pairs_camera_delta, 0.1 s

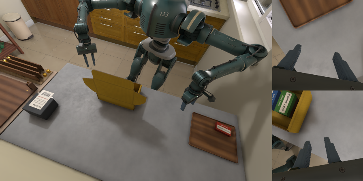R -292 -172 830, 6 84 54, -95 21 -22, 30. L 298 86 741, 1 68 74, -85 39 -36, 72. Base. Camera 762, 8 -55 -83

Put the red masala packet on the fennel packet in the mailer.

R: position x=+0 y=+0 z=+0 | L: position x=+49 y=+19 z=-5 rotation rx=+0.7 ry=-3.0 rz=-4.9 | base forward=+0 left=+0 turn_left=+0.0
